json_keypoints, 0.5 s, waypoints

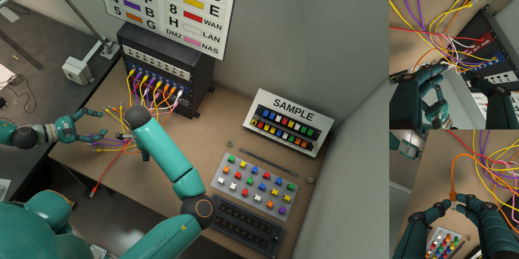R 465 -96 154, 0 -1 -100, 85 52 0, 7, tips 0 -14 145, 12 11 146, -12 10 146. L 470 95 166, 75 -56 -36, 66 54 52, 42, tips 0 30 145, 12 -29 147, -12 -29 147. Base. Camera 160 -395 1171, 40 17 -90, 46 -89 3
{"right": {"points": [465.0, -94.8, 273.8, 453.7, -103.2, 153.9, 477.1, -88.9, 153.8], "thumb": [0.0, -14.0, 145.3], "index": [11.5, 10.9, 146.4], "middle": [-11.5, 10.2, 146.1]}, "left": {"points": [380.6, 161.6, 209.5, 490.6, 111.7, 182.1, 449.9, 78.2, 149.6], "thumb": [0.0, 30.1, 145.5], "index": [11.5, -29.1, 146.6], "middle": [-11.5, -28.9, 146.9]}, "base": [0.0, 0.0, 0.000]}

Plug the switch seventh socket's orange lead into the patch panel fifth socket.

{"right": {"points": [452.5, -67.5, 293.7, 444.7, -73.4, 173.6, 461.1, -61.9, 173.7], "thumb": [0.0, -5.1, 142.0], "index": [11.5, 3.7, 143.7], "middle": [-11.5, 3.2, 143.3]}, "left": {"points": [378.7, 94.2, 156.5, 466.4, 8.8, 176.0, 436.3, -11.0, 125.2], "thumb": [0.0, 30.4, 145.4], "index": [11.5, -29.2, 146.6], "middle": [-11.5, -29.4, 146.8]}, "base": [-0.2, -0.1, -0.001]}
